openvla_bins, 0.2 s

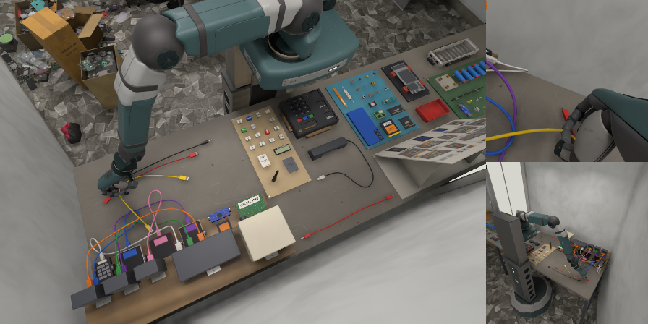R -436 118 880, 1 62 78, -99 13 -8, 0, tips 19 38 105, 20 49 107, 6 45 63. Base. Camera 1690, 3 -38 -93

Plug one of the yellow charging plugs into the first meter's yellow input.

126 111 129 123 133 139 0 128 128 128 128 128 128 128 128 128 128 128 128
